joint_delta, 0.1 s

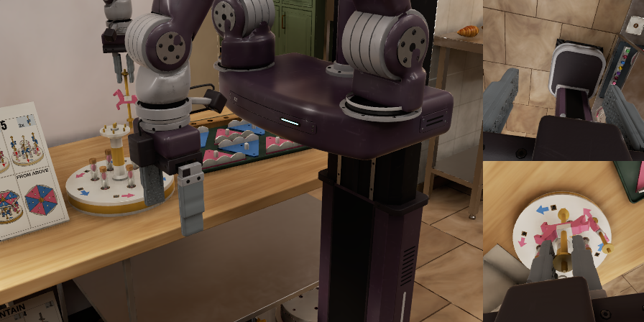R joints 79 31 25 82 0 41 42, 147 -620 1076, 0 0 -100, -86 50 0, 21. L joints -3 19 25 98 0 37 3, 439 167 1107, 0 0 -100, 0 -100 0, 94. Torso joints 862. Base. Camera 745 771 1466, -53 -75 -40, -81 58 -2

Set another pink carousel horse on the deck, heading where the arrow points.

R433524487469507520327491 L500500500500501500499500
